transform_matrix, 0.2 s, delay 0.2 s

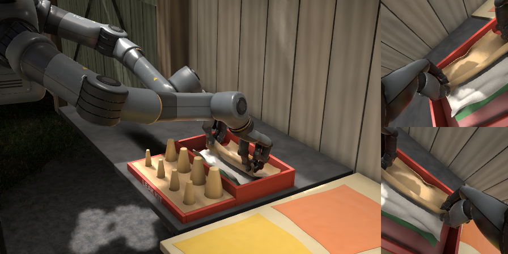R 644 -325 61, -8 -1 -100, 97 22 -8, 0, tips 17 41 122, 24 57 124, 6 55 123, -14 43 56. L 603 -132 60, -7 0 -100, -97 -24 7, 0, tips 19 -41 122, 24 -57 123, 6 -48 125, -14 -43 57. Base. Camera 112 -1461 722, 28 87 -40, 95 -30 0
right matrix: -0.217 0.973 -0.081 0.644 0.976 0.217 -0.011 -0.325 0.007 -0.082 -0.997 0.061; gripper: 0.000; thumb: 0.017 0.041 0.122; index: 0.024 0.057 0.124; middle: 0.006 0.055 0.123; ring: -0.014 0.043 0.056
left matrix: 0.238 -0.969 -0.072 0.603 -0.971 -0.239 -0.001 -0.132 -0.017 0.070 -0.997 0.060; gripper: 0.000; thumb: 0.019 -0.041 0.122; index: 0.024 -0.057 0.123; middle: 0.006 -0.048 0.125; ring: -0.014 -0.043 0.057
base: 0.000 0.000 0.000

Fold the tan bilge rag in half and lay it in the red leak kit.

right matrix: -0.218 0.971 -0.097 0.626 0.976 0.218 -0.015 -0.329 0.006 -0.098 -0.995 0.052; thumb: 0.019 0.054 0.117; index: 0.023 0.048 0.121; middle: 0.006 0.050 0.121
left matrix: 0.237 -0.968 -0.088 0.586 -0.971 -0.237 -0.006 -0.137 -0.015 0.087 -0.996 0.051; thumb: 0.019 -0.054 0.117; index: 0.025 -0.054 0.122; middle: 0.006 -0.039 0.120; ring: -0.013 -0.042 0.057
